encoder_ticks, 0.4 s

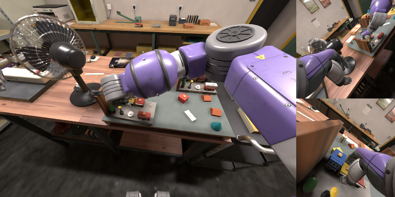R joints 115 3 -109 102 54 -87 117, 465 87 80, 5 -1 -100, 98 -19 5, 35, tips 15 22 124, 23 71 125, 6 71 125, -10 43 56. L joints 117 106 -70 112 112 -80 -20, 331 431 283, 0 0 -100, -87 49 0, 29, tips 15 -24 124, 24 -68 125, 6 -70 125, -10 -40 66. Torso joints 479. Base. Head 0 49. Camera 140 0 466, 66 0 -75, 0 -100 0
3352,2077,809,3205,2659,1057,3378,35,15,22,124,23,71,125,6,71,125,-10,43,56,3380,3256,1249,3324,3317,1132,1824,29,15,-24,124,24,-68,125,6,-70,125,-10,-40,66,479,0,0,2048,2047,2601

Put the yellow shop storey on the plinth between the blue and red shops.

3355,2079,814,3207,2663,1054,3375,47,15,15,124,23,78,125,6,78,125,-10,40,63,3379,3256,1249,3324,3317,1133,1824,29,15,-24,124,24,-69,125,6,-70,125,-10,-40,66,479,0,0,2048,2046,2601
